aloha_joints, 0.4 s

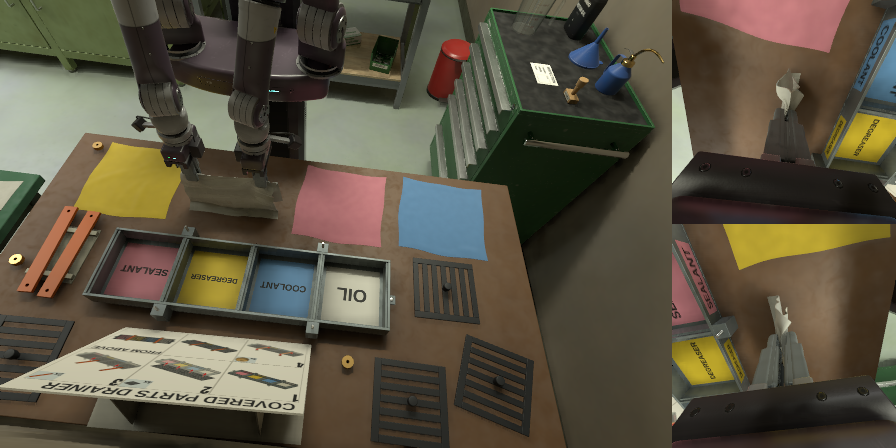R joints -17 18 34 102 0 25 -73, 392 -87 133, 1 0 -100, -100 0 -1, 9. L joints -18 16 37 100 0 26 -71, 388 83 133, 0 0 -100, 100 1 0, 3. Torso joints 802. Base. Camera 916 264 812, -53 2 -85, -9 99 8
[-0.316, 0.280, 0.651, 1.753, -0.009, 0.456, -1.242, 0.03, -0.300, 0.312, 0.600, 1.780, -0.001, 0.443, -1.272, 0.10, 0.802, 0.000, 0.000, 0.000]

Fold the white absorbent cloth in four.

[-0.343, 0.255, 0.716, 1.826, -0.010, 0.343, -1.214, 0.00, -0.330, 0.290, 0.664, 1.850, -0.001, 0.331, -1.243, 0.06, 0.802, 0.000, 0.000, -0.001]
